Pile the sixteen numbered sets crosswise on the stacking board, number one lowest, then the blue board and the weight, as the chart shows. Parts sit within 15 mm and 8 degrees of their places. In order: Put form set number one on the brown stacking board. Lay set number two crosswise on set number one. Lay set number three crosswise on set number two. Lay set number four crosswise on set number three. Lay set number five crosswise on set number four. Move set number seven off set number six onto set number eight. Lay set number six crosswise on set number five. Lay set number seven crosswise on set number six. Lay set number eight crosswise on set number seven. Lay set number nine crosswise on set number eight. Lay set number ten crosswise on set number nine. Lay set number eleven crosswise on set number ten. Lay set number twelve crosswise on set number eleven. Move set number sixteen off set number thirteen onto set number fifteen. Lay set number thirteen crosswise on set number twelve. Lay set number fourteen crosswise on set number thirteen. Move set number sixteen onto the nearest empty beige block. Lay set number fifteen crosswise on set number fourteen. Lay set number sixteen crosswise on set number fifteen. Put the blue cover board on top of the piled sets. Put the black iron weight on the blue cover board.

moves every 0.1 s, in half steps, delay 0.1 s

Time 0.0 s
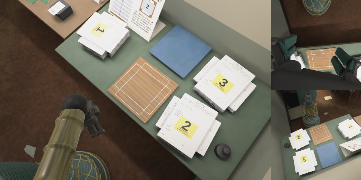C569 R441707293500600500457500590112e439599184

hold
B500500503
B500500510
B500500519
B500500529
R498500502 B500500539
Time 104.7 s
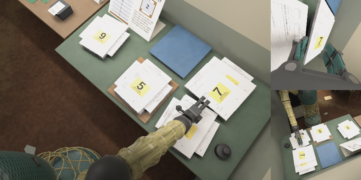C569 R572755323560555558540416538060e474633241

R498498498
hold
hold
hold
R479488477498498502500
R457478450494496504471
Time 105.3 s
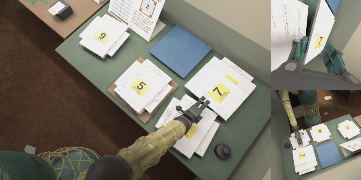C569 R572755323560555558540416538060e474633240

R444476429492492508500
R440490419491490511460e501456404
R441512417489488511463e507468405
R446530421487486513500e515484411
R454546432487488511500e524502431
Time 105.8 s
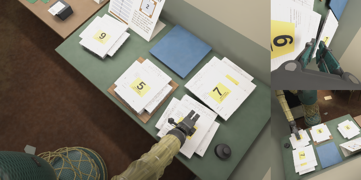C569 R558753305552563558542422547005e473622221

R465556448488490509500e527516452
R480560467492494506500e527524479
R491554482496496504500e524526499
R496544492e521524509
R496534496e515520513
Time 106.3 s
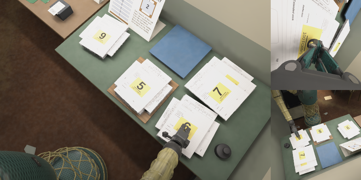C569 R550766293543570556543429556000e479626211

R494520494e506510508
R487508487e498498498
R470508466
R461508450
R468508458
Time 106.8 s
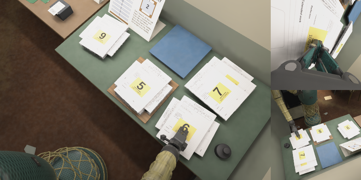C569 R548771290543570557543429556000e480626211

R481506475
R491492488
R489476487498500500516
R466468466508500494500
R441470443515500489532e476468463
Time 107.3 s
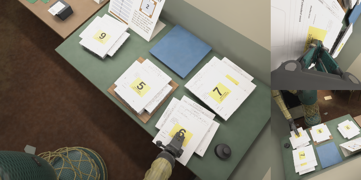C569 R541769282543570556543429556000e477622207

R432474432517500487500
R432478430519500485518
R432486430519500485500e501496442
R432490430519500485516e509506439
R436492437519500487500e515514439
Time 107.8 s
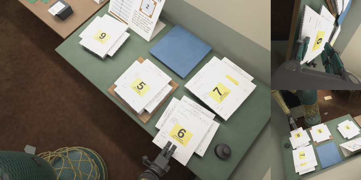C569 R526762266550556566534417545048e472616194

R447494449515500489500e517518445
R468498470510500493500e512514465
Re505508488
R498500500
R500498500
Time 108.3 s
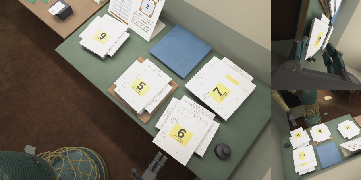C569 R513761253555543572527410534060e475619183

R504502500500500500478
R520524505
R537546512500498498478
R541548522
R534538528
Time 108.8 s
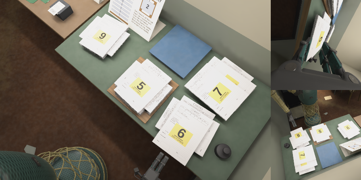C569 R517766254555542572526409534035e480624184

R526526535
R526522539
R526520537e516520531
R522516529e512514527
R509508516e507508516
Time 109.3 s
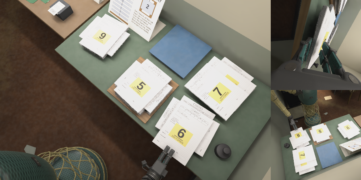C569 R525774262555542572525409534035e487633191

Re502500504
R498498500
R500500500500500500465
R500500500
hold
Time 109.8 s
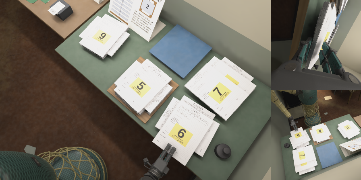C569 R528775265555542572525409534034e488635193

hold
R498498500
R498488498502500498500
R498476498506500496500
R496464496510498491500
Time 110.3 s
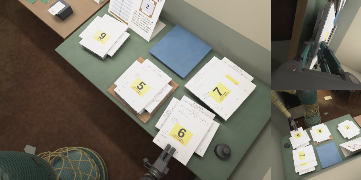C569 R528774265556538574523408531021e489636191

R496452496513500489500
R494438496517500487500e490488462
R494432494517500487500e484482463
R494440494513500489500e484482467
R494450494510500491500
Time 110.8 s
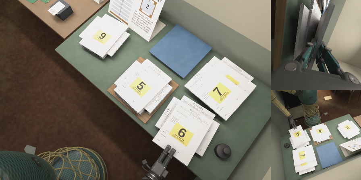C569 R527760264559520578512402516011e488635180

R494468496
R498486500
R500496502
R500496502506500496500
hold
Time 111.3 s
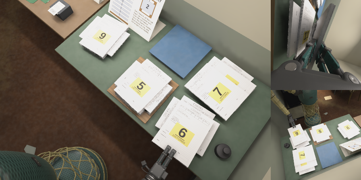C569 R526754263559517579510401513011e485631177

R498496500506500496500
hold
hold
hold
hold
R492488531504484496500
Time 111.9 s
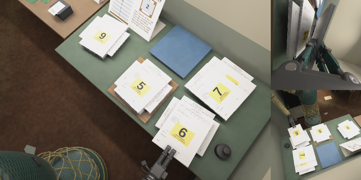C569 R526754263559515579509401512011e485632177

R485480563504470496500
R486478575504464496500
R488482571504466496500
R490486565506466496500
R489488563506464498500
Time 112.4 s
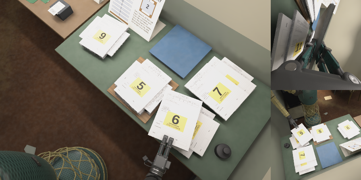C569 R523751278536515592505401514011e486631179

R489488563506464498500
R489490563504466498500
R489490561504466498500
R491492561506466498500
R493494558506466498500
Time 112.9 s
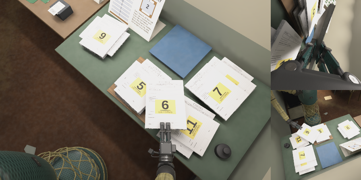C569 R521749293504515599501401515011e489635188

R493496558504466500500
R491496561504466500500
R489498563504466500500
R491500563504466500500
R491502563504466500500
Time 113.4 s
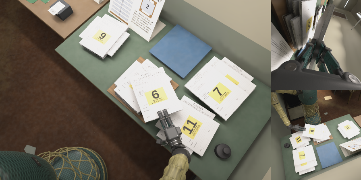C569 R519749311465515592494401514011e491641208

R492504565506466500500
R492508567506468502500
R492516571504468502500
R490520571504470502500
R491522563504480502500e505564560
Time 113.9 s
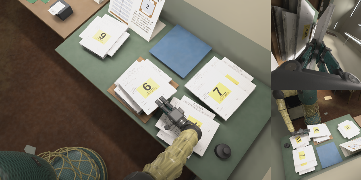C569 R517752329434515574489401511011e492655232

R493524548504490502500e506552538
R495524524e507540522
R496528506e509532510
R500526500e510526501
R500522498498500504512e508522502
